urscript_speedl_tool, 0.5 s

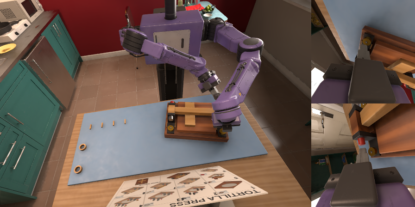R 274 602 520, 50 58 -64, -70 71 10, 0. L 253 597 357, 28 93 23, -96 26 12, 0. Base. Camera 709, -7 76 65, 100 9 0

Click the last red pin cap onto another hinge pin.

speedl(in_tool([0.035, -0.064, -0.057, 0.00, 0.00, 0.00]), a=5) # right
rq_move(255) # right
speedl(in_tool([-0.012, -0.014, -0.096, 0.00, 0.00, 0.00]), a=5) # left
rq_move(130) # left
set_base([0.001, 0.000, -0.002])
